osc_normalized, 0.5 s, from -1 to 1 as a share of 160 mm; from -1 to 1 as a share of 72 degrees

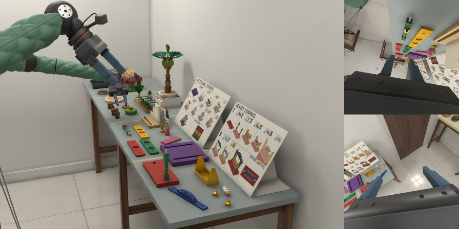R 503 -669 593, 61 -30 -73, -44 -90 -1, 110. L 823 427 144, -5 -82 -58, 100 -6 0, 38. Base. Camera 209 -1742 867, 37 87 -33, 92 -39 0

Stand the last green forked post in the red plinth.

[0.002, 0.000, -0.001, 0.000, 0.000, 0.000, -1.00, 0.000, 0.002, -0.475, 0.001, 0.001, 0.007, 0.31, 0.000, 0.000, 0.000]
